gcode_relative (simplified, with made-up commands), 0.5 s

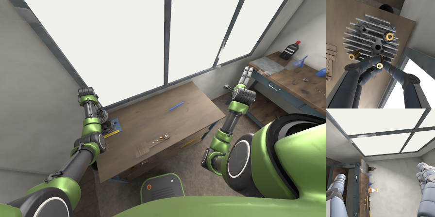R 548 -614 535, 77 -64 0, 0 0 100, 126, tips 0 -87 139, 12 86 140, -12 85 140. L 725 364 274, -5 -1 -100, 89 46 -5, 1, tips 0 12 145, 12 -8 146, -12 -3 145. Base. Camera 108 -16 1028, 56 -12 -82, -22 -98 0

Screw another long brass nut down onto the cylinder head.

T1 G91 G1 X-0.5 Y-0.2 Z0.1 A0.0 B0.0 C0.0 S125.6
T2 G91 G1 X-1.4 Y-0.1 Z1.1 A-0.4 B-3.4 C43.4 S18.2
T2 M100 (thumb) 0.0 12.4 0.7
T2 M100 (index) 0.0 -11.1 1.1
T2 M100 (middle) 0.0 -15.8 0.6
